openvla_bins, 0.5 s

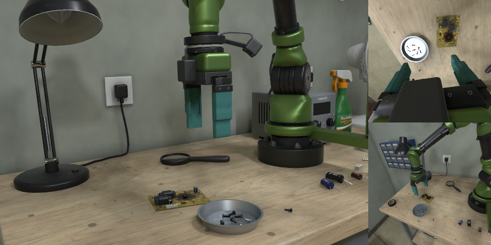R 40 5 626, 4 99 16, -40 -13 91, 94. Camera 267, -3 -99 -17

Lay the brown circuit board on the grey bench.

80 188 174 130 144 131 255
